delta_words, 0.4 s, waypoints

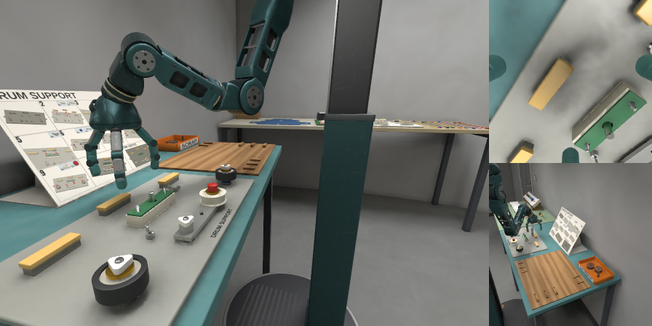R -264 155 482, 0 100 0, 99 0 -14, 124, tips 0 -69 153, 61 35 153, -61 35 153. Base. Camera 234, 0 28 96, 100 1 0

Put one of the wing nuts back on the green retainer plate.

R right 33 up 1 away 25 ccw 11 close 29t500509500i484490500m517490500 B500500500
